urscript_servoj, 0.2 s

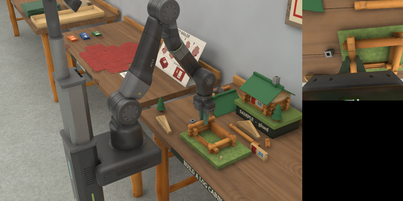R joints -1 35 110 -1 35 -1, 431 -63 82, 0 -1 -100, 3 -100 1, 19. Torso joints 488. Base. Camera -432 -1228 1036, 39 77 -50, 88 -47 -4
servoj([-0.0097, 0.6091, 1.9257, -0.0100, 0.6059, -0.0153])
rq_move(212)
set_torso([0.488])
set_base([0.000, 0.000, 0.0000])

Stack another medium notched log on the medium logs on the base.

servoj([-0.0095, 0.6193, 1.9282, -0.0102, 0.5920, -0.0148])
rq_move(255)
set_base([0.000, 0.000, -0.0001])
